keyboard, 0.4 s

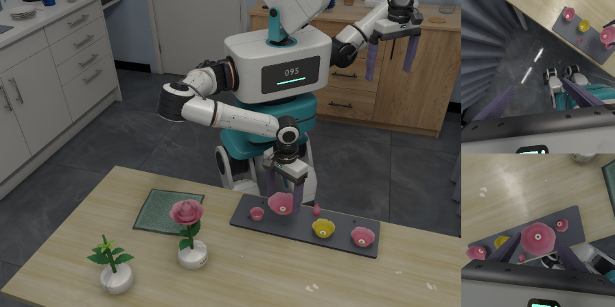R 124 881 940, 0 100 0, -67 0 74, 92. L 467 597 1208, 0 100 0, -94 0 -35, 128. Base. Camera 994, -2 59 80, 100 4 0

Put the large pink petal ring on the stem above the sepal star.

R> a36 r83 s24 q2 x7
